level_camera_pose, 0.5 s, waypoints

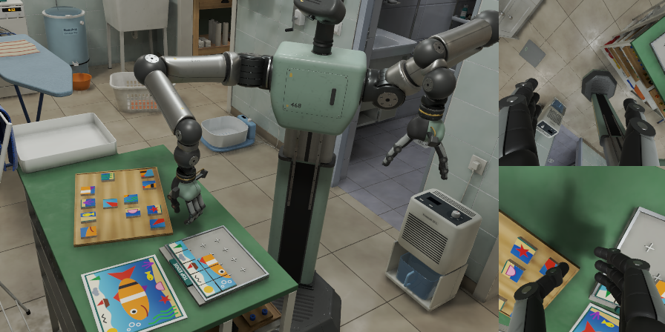R -144 928 1248, -5 99 12, 84 10 -53, 40, tips 0 -29 145, 23 27 147, 0 28 147, -23 27 146. L 492 621 1106, 0 100 0, -98 0 20, 126, tips 0 76 145, 23 -74 147, 0 -74 147, -23 -74 147. Base. Camera 1003, 4 51 86, 100 -7 0
R464732562495599512584510447040t500500500i500500500m500500500r500500500 L623655527500600500402500520126t500500500i500500500m500500500r500500500 B500500500

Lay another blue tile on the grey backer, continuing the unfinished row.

R447732591503599511517511402039
